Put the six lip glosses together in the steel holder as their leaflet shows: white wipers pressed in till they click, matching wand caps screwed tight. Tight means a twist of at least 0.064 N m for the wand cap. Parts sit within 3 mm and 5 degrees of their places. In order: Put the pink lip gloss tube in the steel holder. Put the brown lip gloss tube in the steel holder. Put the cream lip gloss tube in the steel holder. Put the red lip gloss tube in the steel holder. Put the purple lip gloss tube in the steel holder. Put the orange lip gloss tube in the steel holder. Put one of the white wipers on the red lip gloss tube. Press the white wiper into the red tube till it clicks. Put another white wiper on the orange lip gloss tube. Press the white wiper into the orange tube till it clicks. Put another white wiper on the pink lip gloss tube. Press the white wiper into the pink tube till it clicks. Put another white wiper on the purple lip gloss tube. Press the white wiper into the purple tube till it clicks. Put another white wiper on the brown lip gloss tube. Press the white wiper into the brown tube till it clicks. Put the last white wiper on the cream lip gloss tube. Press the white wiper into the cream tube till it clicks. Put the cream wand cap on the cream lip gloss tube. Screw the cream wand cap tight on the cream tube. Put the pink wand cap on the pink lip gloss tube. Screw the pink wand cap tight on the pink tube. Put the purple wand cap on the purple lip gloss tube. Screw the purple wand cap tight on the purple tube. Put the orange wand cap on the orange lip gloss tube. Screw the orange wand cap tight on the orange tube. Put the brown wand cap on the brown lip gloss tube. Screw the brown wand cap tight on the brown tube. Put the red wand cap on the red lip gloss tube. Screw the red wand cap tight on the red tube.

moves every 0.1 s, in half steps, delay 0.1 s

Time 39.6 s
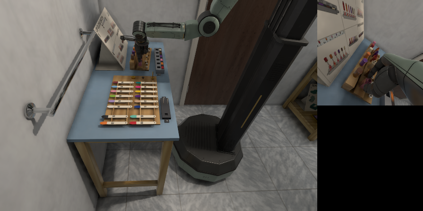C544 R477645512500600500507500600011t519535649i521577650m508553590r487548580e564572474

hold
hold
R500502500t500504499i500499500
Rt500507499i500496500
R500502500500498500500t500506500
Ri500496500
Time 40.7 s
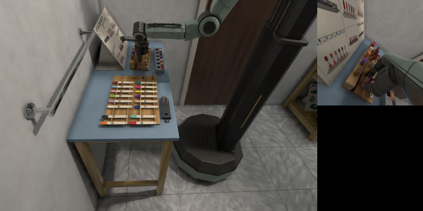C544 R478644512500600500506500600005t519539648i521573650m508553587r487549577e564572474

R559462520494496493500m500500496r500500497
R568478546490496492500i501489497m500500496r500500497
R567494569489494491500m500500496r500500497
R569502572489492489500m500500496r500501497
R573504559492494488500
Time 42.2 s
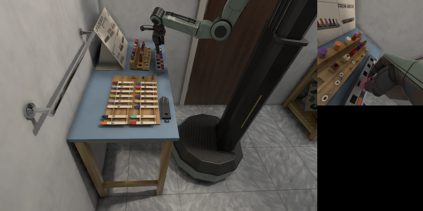C544 R506638530516598486499514599005t519540648i521574650m508554576r486552568e582577478

R491504507489502485500
R496506505
R500508500
R501510498
R500510500
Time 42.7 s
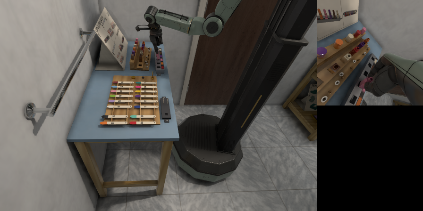C544 R505639531525595480502520598005t519540648i521574650m508554576r486552568e574575482

R497506503
R493502506
R493502506
R496500505
R500500500504500506500
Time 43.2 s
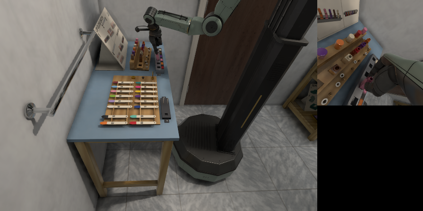C544 R504641532525595480502520598005t519540648i521574650m508554576r486552568e573574483

R506500496510500513500
R510502491514500514500
R513502490515500515500
R514504488516500518500
R514508488516500518500
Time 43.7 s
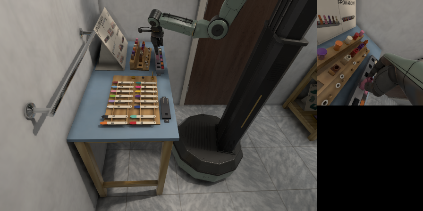C544 R505641531515598489500512599005t519540648i521574650m508554576r486552568e581577479

R510508491514500514500
R509508493511500511500
R509512493509500510500t503511497
R507516494507500509500
R504516495504500506500
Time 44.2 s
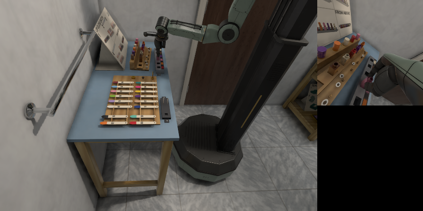C544 R507644529502600500500500600005t519540648i521574650m508554576r486552568e593579474

R503514499
R500508500
hold
R500502500
hold
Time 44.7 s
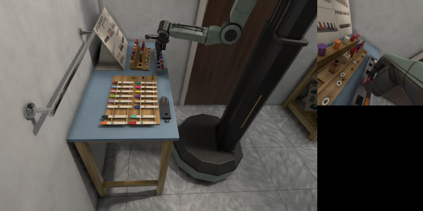C544 R508646528500600502500498600005t520540648i521574650m508554576r486552568e594579473

Rt501509498i501492498
R500502500500498500500t500503499i500497499
R500502500500496500500t500499500i500501500
hold
R502500501500502500500t500499500i500501500
R500498500t500499500i500501500
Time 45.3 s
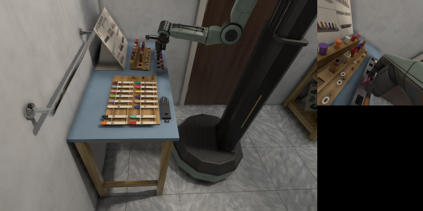C544 R508646528499600502498498600008t520538649i521575650m508554576r486552568e595579473

R500492500500502500500t500498500i499502500
R500478500
R496466500m500499502r500499502
R476462496500502500500t500499500m500501505r500498506
R448464494500504500500m500499508r500499506
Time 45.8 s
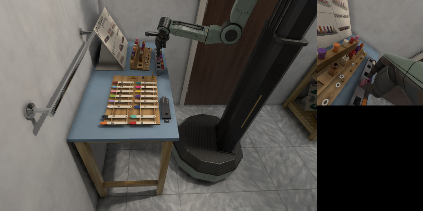C544 R507641528499600502500498600010t520536649i520577650m508553577r486551569e595579473

R428482491498504499500m500499504r500499507
R416498489496506498500m500497506r501499506
R414504488496506498500m500500506r501498505
R420504490498506499500
R437502491m500500503
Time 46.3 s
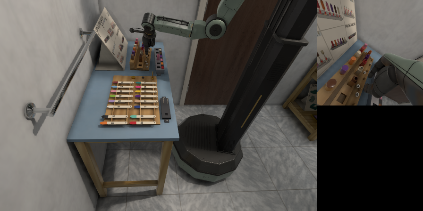C544 R486638525500600500505500600010t519536649i520578650m508552587r487549579e575575477

R457500493499502502500m500500502
R480500496
hold
hold
hold
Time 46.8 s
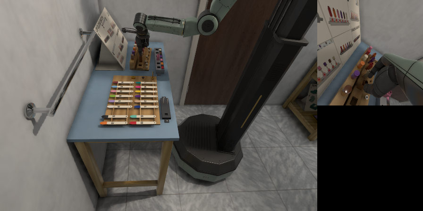C544 R478638524500600500506500600010t519536649i520578650m508552590r487548579e564572478

hold
R500516500
R500532500
R500534500
R500526500
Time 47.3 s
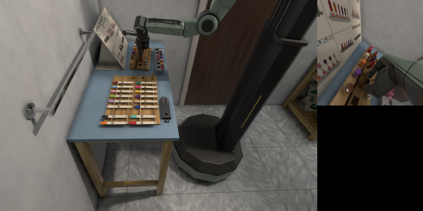C544 R478643524500600500506500600010t519536649i520578650m508552590r487548579e564571478

R500514500
hold
hold
R500500500t500501500i500498500
R500502500t500504500i501495500
R500502500500498500500i501495500
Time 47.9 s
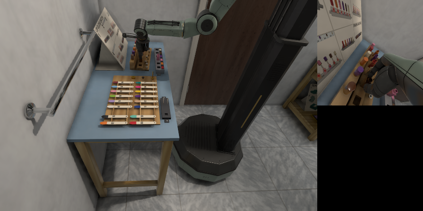C544 R478646524500600500506500600009t520536649i521577650m508552590r487548579e563571478

Rt500504500i501494500
Rt500502499i500497499
R500498500500502500500t501507498i501493498m500500497r500500498
R500480500t501512496i501489496m500499496r500500496
R504462502t501513496i502488496
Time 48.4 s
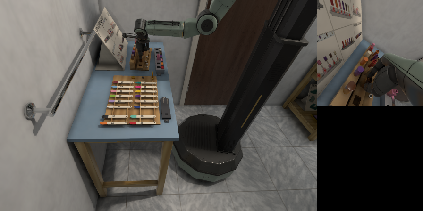C544 R478645524500600500506500600006t520538648i521573650m508552588r487548578e563571478

R527456509497500497500i502488496m500500496r500500496
R549460523495498496500t501512497m500500496r500500497
R558476548494496493500m500500496r500500497
R553494574492496492500m500500496r500501497
R536500591492496492500
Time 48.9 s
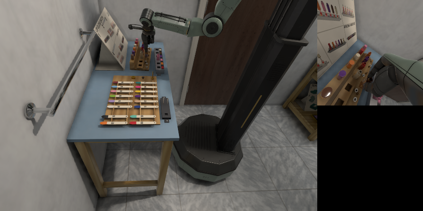C544 R489636532503600496504503600004t519539648i521573650m508552582r487548572e571574479

R523500596493494491500m500500496r500501497
R537500583493494491500
R558502563493496491500m500501497r500501498
R555506538496496494500
R542510520498496495500r499502499
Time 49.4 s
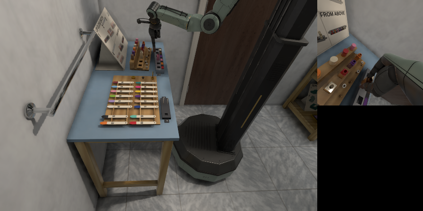C544 R500636553512599489500511599005t519539648i521573650m509553577r487550569e572573487

R521508507m500501499r499502499
hold
hold
R498506499503502499500
R501512498504502500500
